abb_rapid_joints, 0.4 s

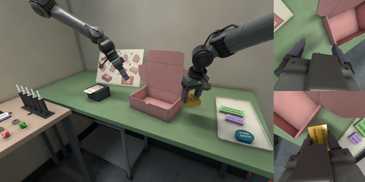R joints 6 50 -54 109 -42 -47 62, 287 -203 116, 16 14 -98, 66 -75 0, 54. L joints 43 59 -93 109 -27 -22 73, 347 196 159, 21 -37 -90, -70 -70 13, 94. Torso joints 692. Base. Camera -307 -278 445, 77 47 -44, 49 -87 -7
T_ROB_R: MoveAbsJ [5.8,49.6,-53.6,108.9,-42.4,-47.5,61.6], vmax, fine, tool0;
T_ROB_R: g_MoveTo 53.9;
T_ROB_L: MoveAbsJ [43.1,59.4,-93.4,109.2,-26.6,-22.3,72.6], vmax, fine, tool0;
T_ROB_L: g_MoveTo 94.0;
Set_torso [691.8];
Set_base [0.0,0.0,0.0];

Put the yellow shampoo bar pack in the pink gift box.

T_ROB_R: MoveAbsJ [10.9,42.3,-58.1,107.0,-48.8,-49.8,52.2], vmax, fine, tool0;
T_ROB_R: g_MoveTo 51.9;
